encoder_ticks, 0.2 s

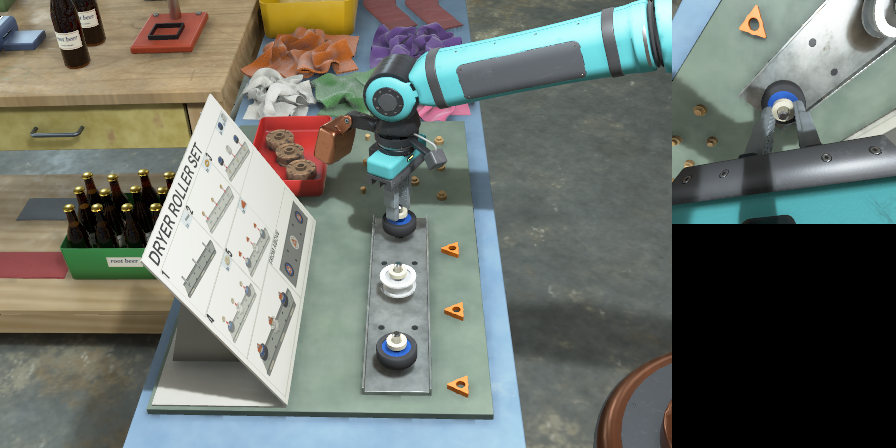R joints 5 3 105 0 72 16, 674 -48 79, 0 0 -100, 35 94 0, 25. Camera 453 1031 882, 23 -76 -60, -97 -24 -7
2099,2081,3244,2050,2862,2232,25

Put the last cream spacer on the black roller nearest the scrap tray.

2099,2082,3247,2050,2858,2232,0
